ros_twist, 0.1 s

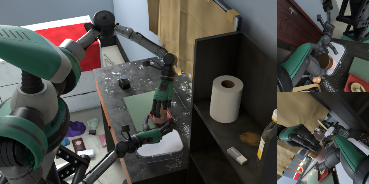R 448 236 139, 17 99 1, 99 -17 0, 88, tips 15 -3 124, 23 100 125, 7 100 125, -10 40 61, -22 40 56. L 452 255 175, 0 0 -100, 21 98 0, 51, tips 7 -13 124, 26 -78 125, 8 -79 126, -10 -43 56, -22 -42 51. Camera 560 -886 1181, -13 77 -62, 99 14 -4

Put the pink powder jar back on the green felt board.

right_twist: {linear: {x: -0.028, y: -0.168, z: 0.021}, angular: {x: 0.00, y: 0.00, z: 0.00}}
right_gripper: {position: 0.084}
right_thumb: {thumb_x: -0.001, thumb_y: 0.011, thumb_z: 0.006}
right_index: {index_x: -0.005, index_y: -0.009, index_z: -0.001}
right_middle: {middle_x: 0.000, middle_y: -0.013, middle_z: 0.004}
right_ring: {ring_x: 0.000, ring_y: 0.000, ring_z: 0.000}
right_little: {little_x: -0.003, little_y: 0.000, little_z: 0.010}
left_twist: {linear: {x: -0.033, y: 0.094, z: -0.038}, angular: {x: 0.03, y: 0.02, z: 0.52}}
left_gripper: {position: 0.036}
left_thumb: {thumb_x: 0.000, thumb_y: 0.000, thumb_z: 0.000}
left_index: {index_x: -0.008, index_y: 0.012, index_z: -0.003}
left_middle: {middle_x: 0.000, middle_y: 0.000, middle_z: 0.000}
left_ring: {ring_x: 0.000, ring_y: 0.000, ring_z: 0.000}
left_little: {little_x: 0.000, little_y: 0.000, little_z: 0.000}
